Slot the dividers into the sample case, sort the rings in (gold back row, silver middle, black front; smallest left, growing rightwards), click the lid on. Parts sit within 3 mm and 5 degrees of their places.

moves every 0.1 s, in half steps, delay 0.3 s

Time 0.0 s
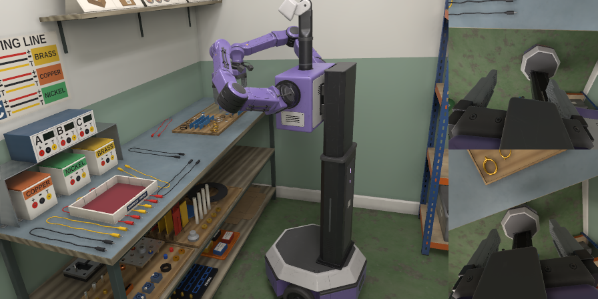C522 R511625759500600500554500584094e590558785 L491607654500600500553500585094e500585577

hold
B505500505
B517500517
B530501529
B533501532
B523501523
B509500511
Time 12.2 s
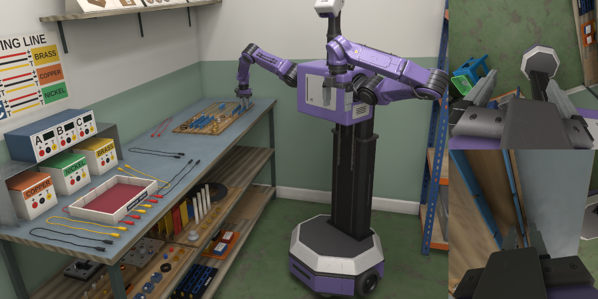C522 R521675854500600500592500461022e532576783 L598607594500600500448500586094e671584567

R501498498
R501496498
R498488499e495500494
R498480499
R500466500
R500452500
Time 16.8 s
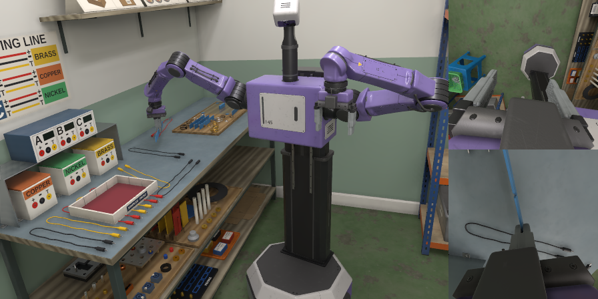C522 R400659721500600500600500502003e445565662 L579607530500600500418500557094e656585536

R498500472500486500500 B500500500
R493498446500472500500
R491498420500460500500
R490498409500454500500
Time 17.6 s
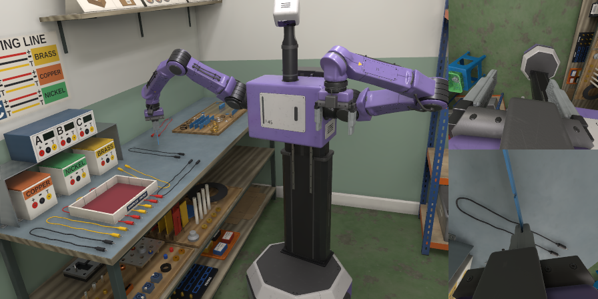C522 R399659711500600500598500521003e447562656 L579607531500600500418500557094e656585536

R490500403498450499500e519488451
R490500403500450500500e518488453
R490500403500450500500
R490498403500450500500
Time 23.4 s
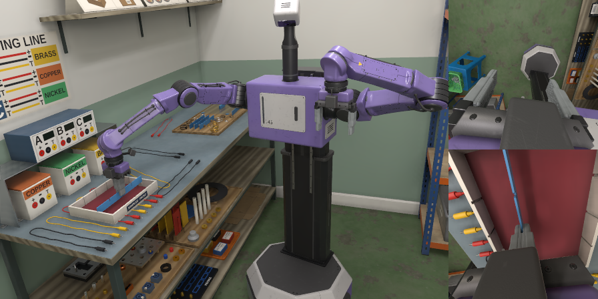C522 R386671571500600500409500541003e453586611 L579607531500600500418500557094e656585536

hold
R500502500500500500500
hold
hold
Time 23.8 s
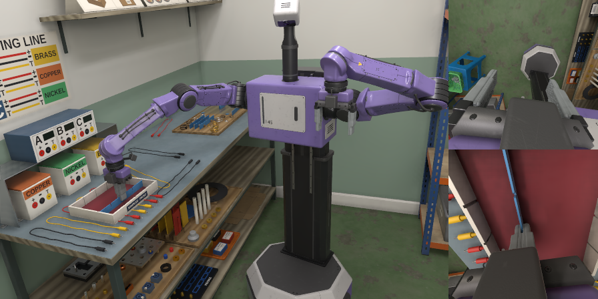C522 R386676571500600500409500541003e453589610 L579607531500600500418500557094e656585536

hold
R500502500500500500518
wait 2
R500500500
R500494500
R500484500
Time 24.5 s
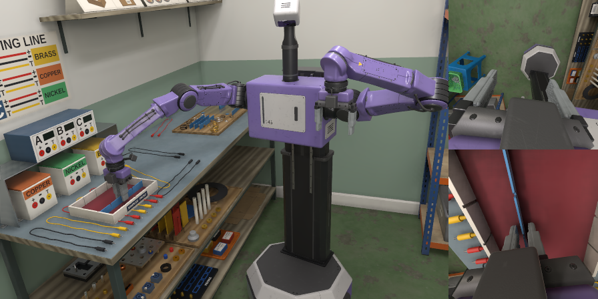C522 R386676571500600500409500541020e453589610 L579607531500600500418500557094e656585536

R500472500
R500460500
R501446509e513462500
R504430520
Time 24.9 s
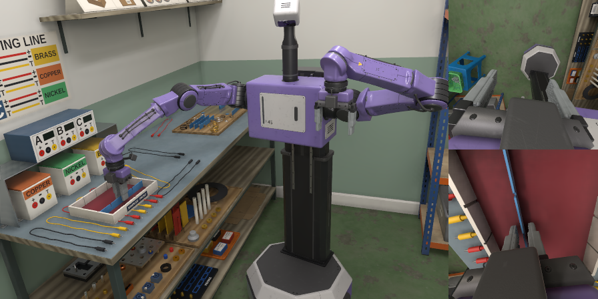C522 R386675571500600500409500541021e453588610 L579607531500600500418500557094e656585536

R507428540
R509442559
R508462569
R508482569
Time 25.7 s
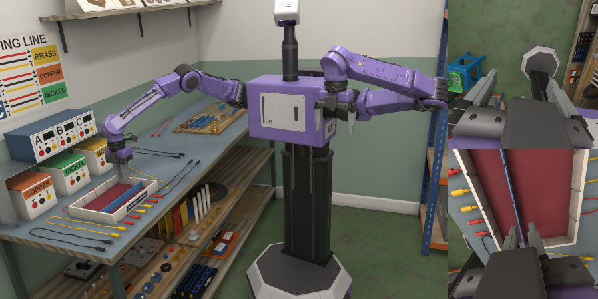C522 R387660582500600500409500541021e457571614 L579607531500600500418500557094e656584536

hold
hold
B497500498
B488500490
B475500480
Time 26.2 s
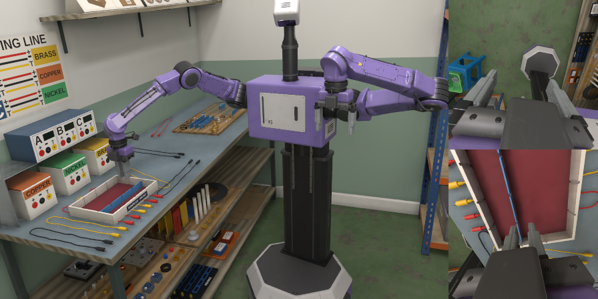C522 R388659586500600500409500541021e457568616 L579607531500600500418500557094e656585536

R501496509 B462501470
B451502461
B443502455
L501498504 B438503452
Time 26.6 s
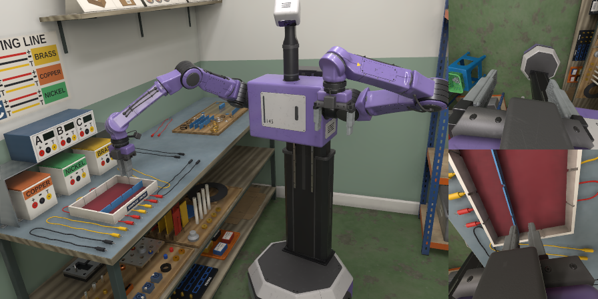C522 R389660594500600501410500544021e460569623 L578608533500600501420500559094e656585537

R502498501 L500500500 B436503450
B437503450
B441502455
B448502459
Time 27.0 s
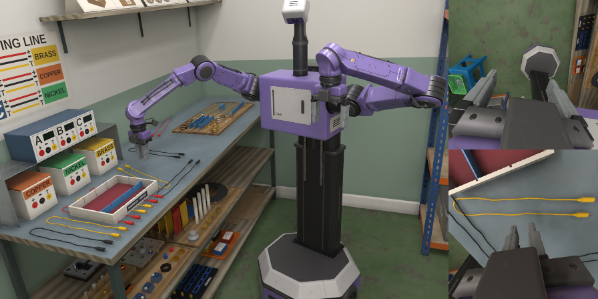C522 R400659637500600500416500555021e474568655 L580607552500600500428500569094e657584545

L499502496 B457502466
R498502493 B468501475
B481501487
R497504491 L498502493
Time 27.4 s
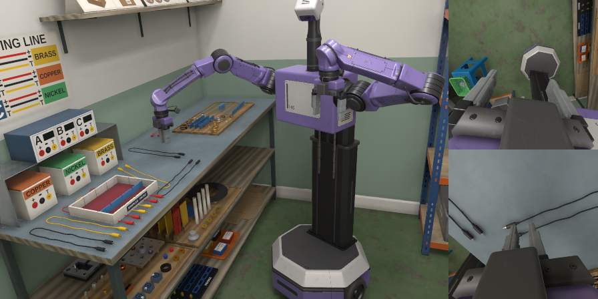C522 R418659680500600499425500566021e493568688 L584607571500600500438500579094e660584553

R496504493
hold
hold
hold
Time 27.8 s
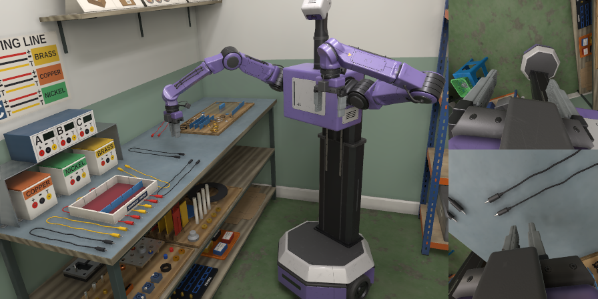C522 R426659695500600499428500570021e501568699 L587607578500600500442500582094e661584556

hold
hold
hold
hold
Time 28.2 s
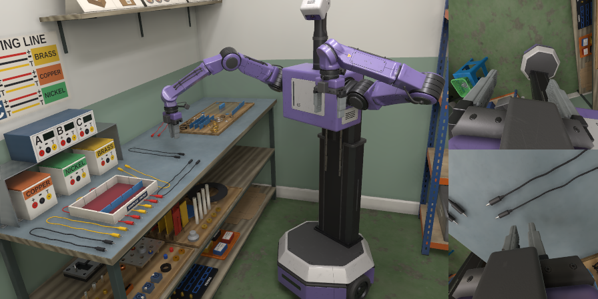C522 R425659694500600500428500569021e501569698 L587607577500600500442500582094e661585556

hold
R515498526500514500503
R528498552500528500500
R540498575500540500500
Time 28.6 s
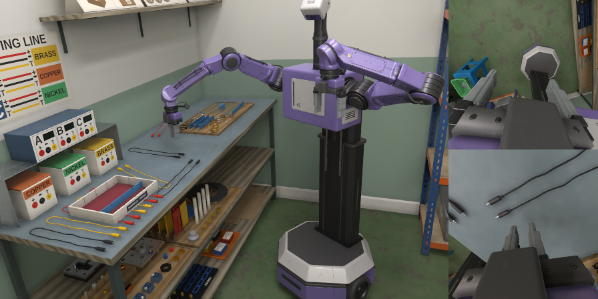C522 R425659694500600500428500570021e501569698 L586607577500600500442500582094e661585556

R547498587500546500500
R551498593500548500500
R553500595500550500500
R553500595500550500500
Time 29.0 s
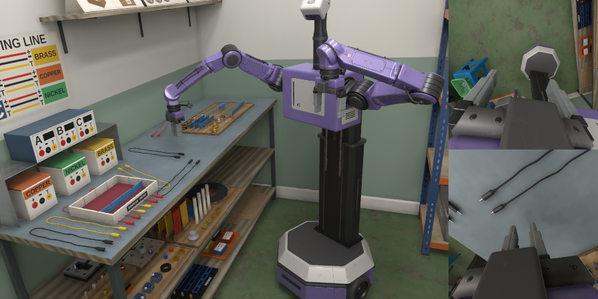C522 R428659700500600500437500578024e503565700 L586607577500600500442500582094e661584556

R553500595501550498500e515474519
R552500597501550498500e513478519
R550500597501550498500
R551500595500550500500
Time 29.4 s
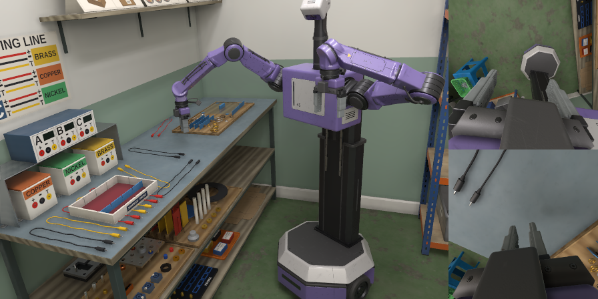C522 R436659713500600500457500590024e506558704 L586607577500600500442500582094e661584556

R551500595500552500500
R553500595500552500500
R553500595501550498500
R553500595501550498500
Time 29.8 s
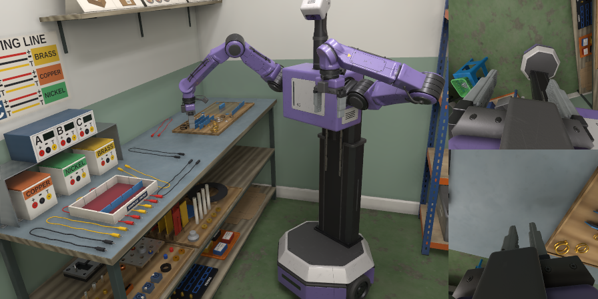C522 R445659731500600500488500599024e508555708 L586607577500600500442500582094e661584556

R553500595501550498500
R551500595502550501500e501496525
R553500595502550501500e500500527
R551500595502550501500e498502529
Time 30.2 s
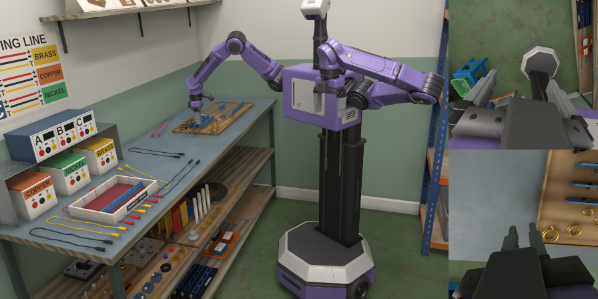C522 R453659747500600499517501599024e509552713 L586607577500600500442500582094e661584556

R553500595500550500500
R551500595500550500500
R551500595500550500500
R551500595501550498500
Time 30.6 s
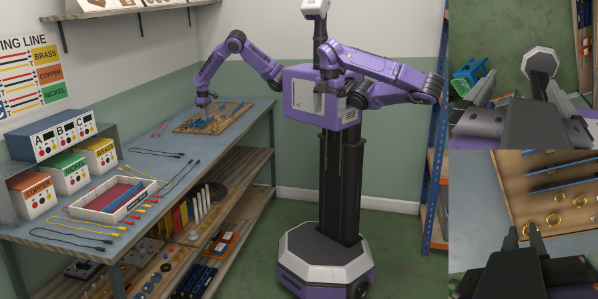C522 R461659762500600500544500590024e510552718 L586607577500600500442500582094e661585556

R553500595501550498500
R553500595500550500500
R553500595502550501500
R551500595502550501500e492520546
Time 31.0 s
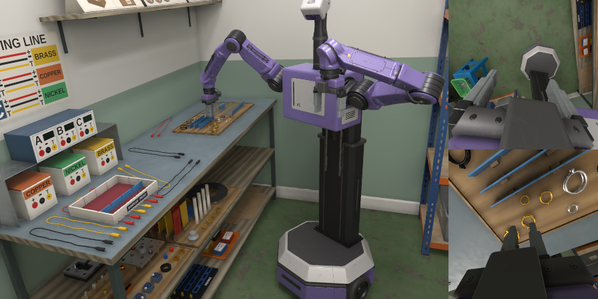C522 R469659778500600499568501574024e509552726 L586607577500600500442500582094e661585556

R551500595502550501500
R553500595500550500500
R553500595500550500500
R553500595501550498500
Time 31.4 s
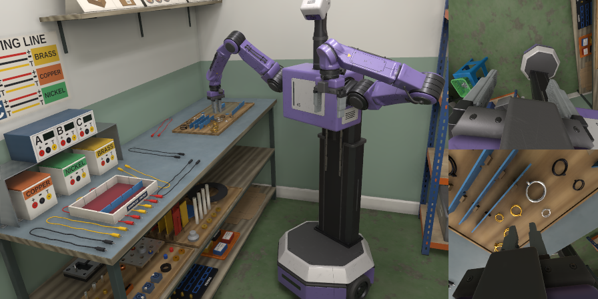C522 R477659794500600500586501552024e509554734 L586607577500600500442500582094e661585556

R553500595501550498500
R551500595502550501500
R551502595502552501500
R551504595502550501500
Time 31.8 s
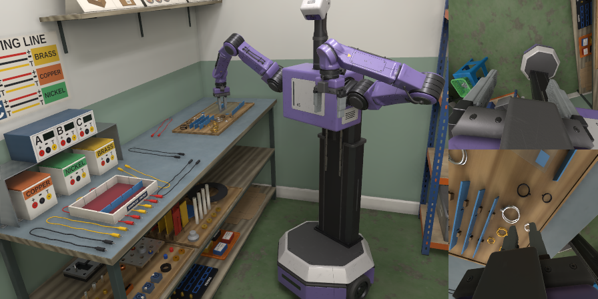C522 R486659809500600499597500525024e508558743 L586607577500600500442500582094e661585556

R551506593500550500500
R550510590500548500500
R546514583502544501500
R536522567502534499500
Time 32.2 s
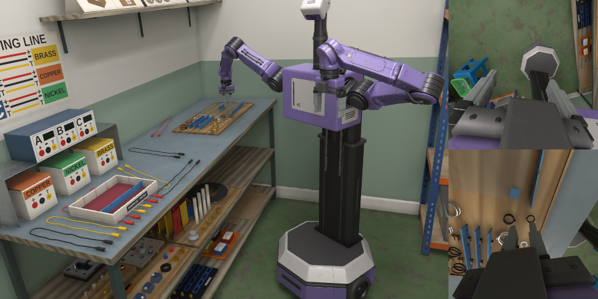C522 R494659825500600500600500496024e509564753 L586607577500600500442500582094e661585556

R527526550502524501500
R516520530
hold
hold
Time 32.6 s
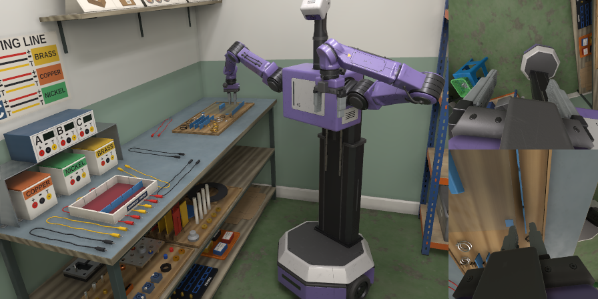C522 R501662839500600499596500472024e512571764 L586607577500600500442500582094e661585556

hold
R500500500
hold
R504506514
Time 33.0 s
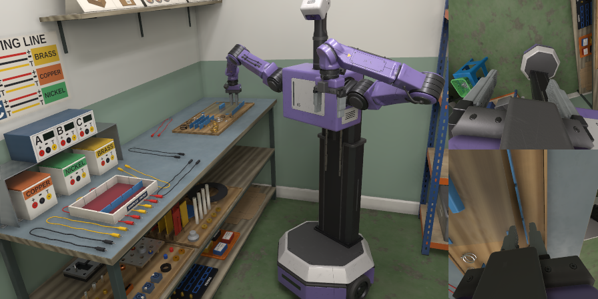C522 R503664843500600500594500466024e513574767 L586607577500600500442500582094e661585556

R514512538e501542523
R524518564e508570542
R531524583e519592554
R529530582e531594557
R525536568e535588550
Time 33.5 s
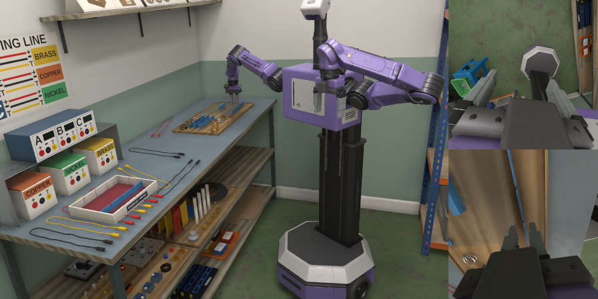C522 R504665844499600500594501466024e513576768 L586607577500600500442500582094e661585556

R518540545e528574538
R511540524
R505532512
R501520504
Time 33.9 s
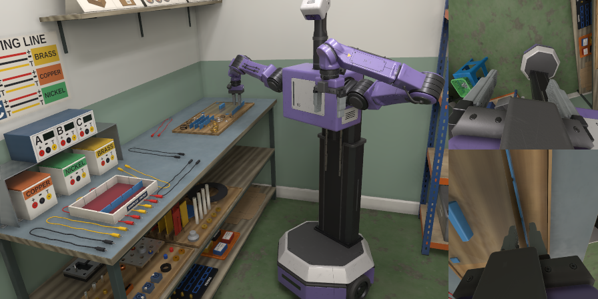C522 R508669857500600500594500466024e517591777 L586607577500600500442500582094e661584556

hold
hold
hold
hold
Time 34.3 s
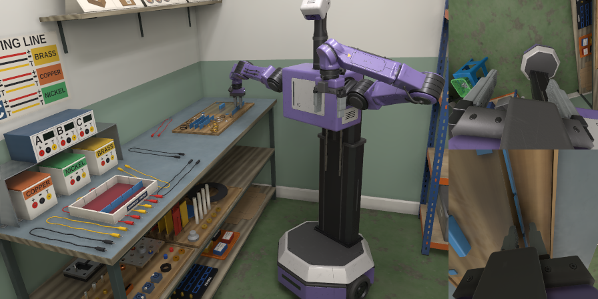C522 R510675860500600500594500466024e520598780 L586607577500600500442500582094e661584556

R500500500501500498477
hold
hold
R500500500500500500500
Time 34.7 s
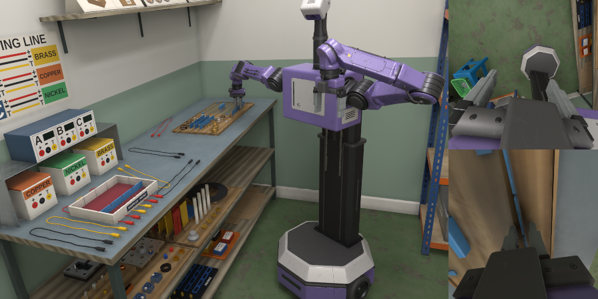C522 R510675860499600500594501466024e520598780 L586607577500600500442500582094e661584556

hold
R500496500
R500492500
R500484500
R500474500
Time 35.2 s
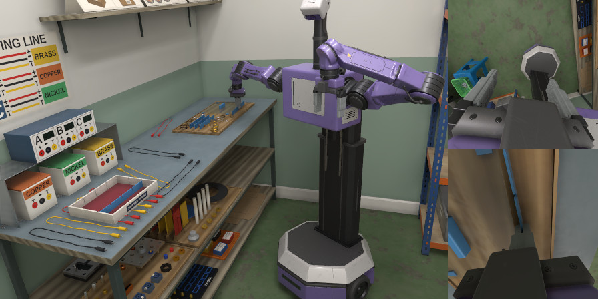C522 R510675860500600500594500466003e520598780 L586607577500600500442500582094e661584556

R500458500
R501444498
R498438485
R493438469
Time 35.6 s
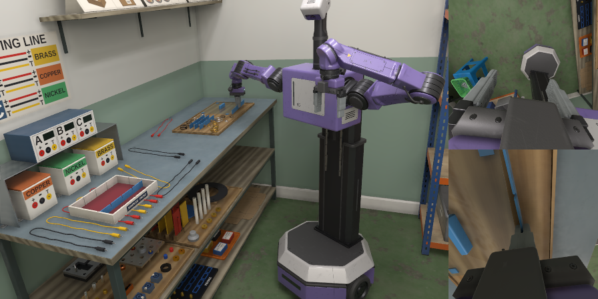C522 R510672860500600500594500466003e519597780 L586607577500600500442500582094e661584555

R488450444
R484464428
R482480421
R483492424
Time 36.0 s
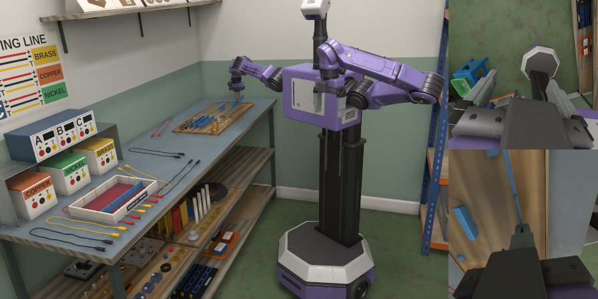C522 R509663858500600501594500466003e517591777 L586607577500600500442500582094e661584556

R486498435
R489500447
R492500464
hold
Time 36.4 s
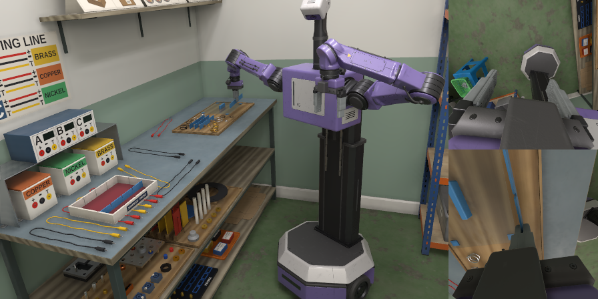C522 R507659846500600501594501466003e510580767 L586607577500600500442500582094e661584556

R498500493
hold
hold
B502500502
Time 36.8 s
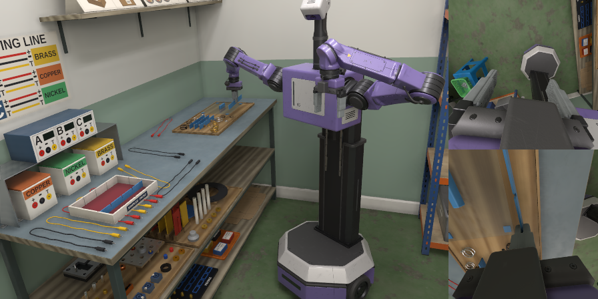C522 R505659840500600500594500466003e507576761 L586607577500600500442500582094e661584556

B510500508
B522500516
B534500520
B545500523
R494500494 B553501531
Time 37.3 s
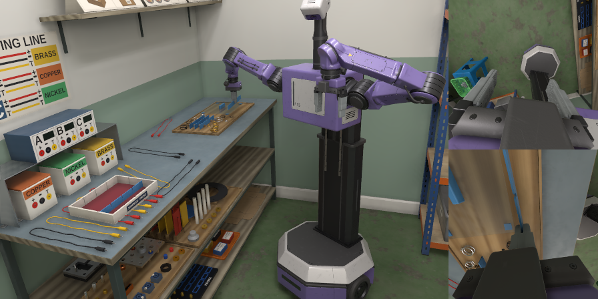C522 R502659838500600500595500468003e504576758 L588607576500600500441500580094e662584556

B559501538
B563501542
L503502497 B566501545
R499498498 B566501548
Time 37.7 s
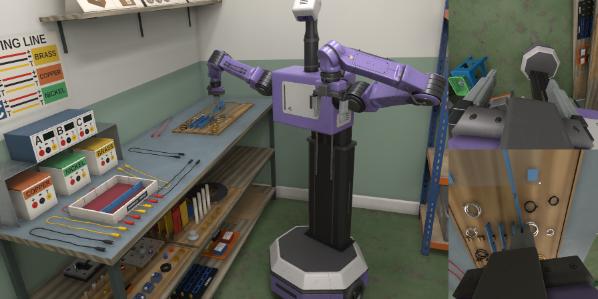C522 R472660815500600500597500477003e483576736 L583607563500600500433500574094e660584550

B563501547
B558501545
B552501540
B544500534
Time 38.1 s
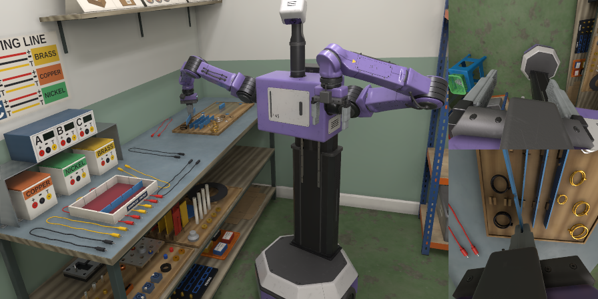C522 R433660776500600500600500491003e455576700 L579607542500600500423500564094e656585540

B534500527
R503500505 B522499519
B510499510
R506500508e498506499 L502496507
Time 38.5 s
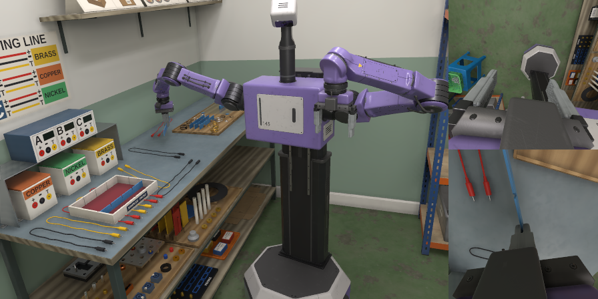C522 R405659740500600501600500503003e436576667 L577608524500600500416500555094e655585532

hold
R503500503
hold
hold
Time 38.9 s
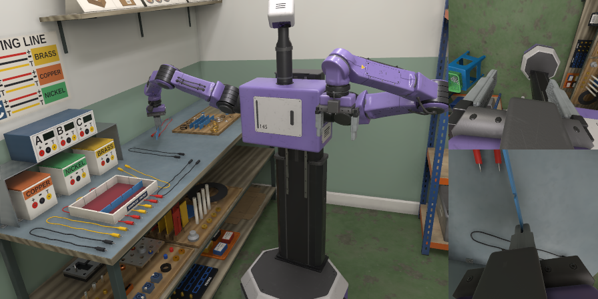C522 R399659730500600500600500506003e432576658 L578607520500600500415500552094e655585530

hold
hold
hold
hold
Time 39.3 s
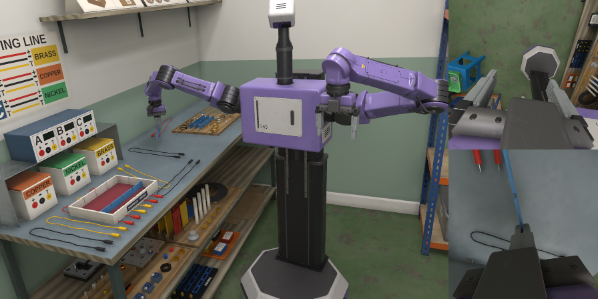C522 R399659730500600500600500506003e432577658 L578607520500600500415500552094e655585530

hold
R496500472500502500500 B500500500
R490500443500506500500
R482498409500508500500
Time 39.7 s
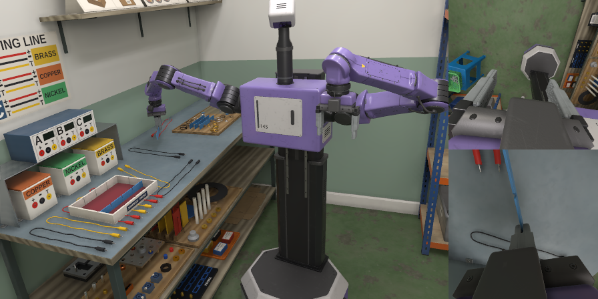C522 R399659730500600500600500506003e432577658 L578607520500600500415500552094e655585530

R477498384500510500500
R473498368500512500500e507470402
R475500363498512499500e512474399
R474500358498512499500e516480398
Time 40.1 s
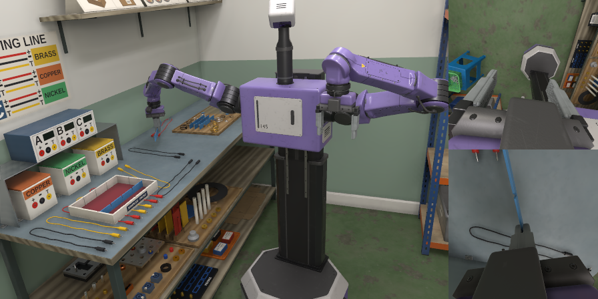C522 R398660723500600500600500504003e432574652 L578607521500600500415500552094e655585530

R474500358498512499500
R474500358498512499500
R474500358498514499500
R474500358498514499500e532492416
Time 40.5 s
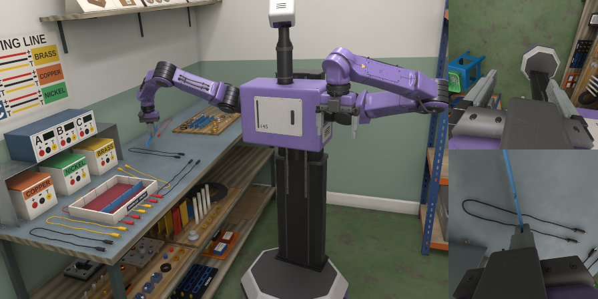C522 R394659704500600501600501498003e434569636 L578607520500600500415500552094e655584530

R472500358500514500500e534498416
R472500360500512500500e535502421
R472500358500512500500e537502428
R474500358498512499500e534504435
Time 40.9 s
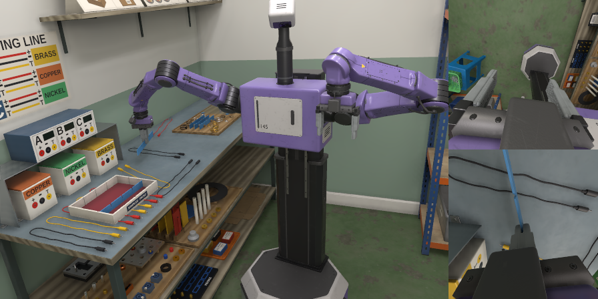C522 R389659678500600500599500490003e438567621 L578607520500600500415500552094e655584530

R474498358498512499500e535506440
R474498360498512499500e533508445
R474500360498512499500e530512449
R474500360500512500500e529514454
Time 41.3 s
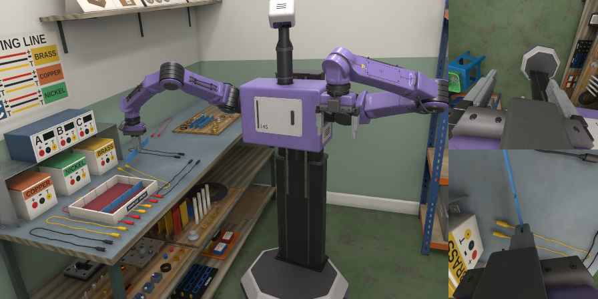C522 R385659658500600501599500483003e444567608 L578607520500600500415500552094e655585530

R474500358500514500500e525518458
R472500358500514500500e522520463
R472500358498514501500e516524467
R474500360498512501500e511526472
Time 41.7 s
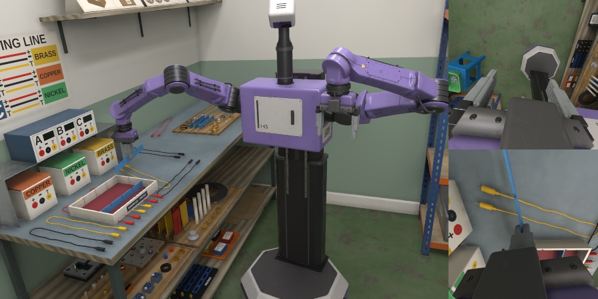C522 R381659632500600501597500476003e450569599 L578607520500600500415500552094e655584530

R474502360498512501500e505530476
R476504365500512500500e499534481
R476508373500512500500e494540486
R479514389500510500500
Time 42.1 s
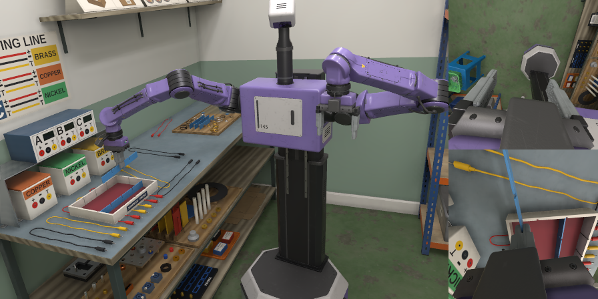C522 R376659609500600500595500468003e453573594 L578607520500600500415500552094e655585530

R481518404498508501500
R486526429498506501500
R490530451
R494524471
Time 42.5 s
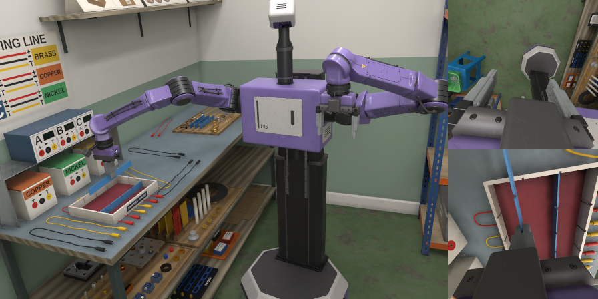C522 R373660590500600501593500463003e452579591 L578607520500600500415500552094e655585530

hold
hold
hold
hold
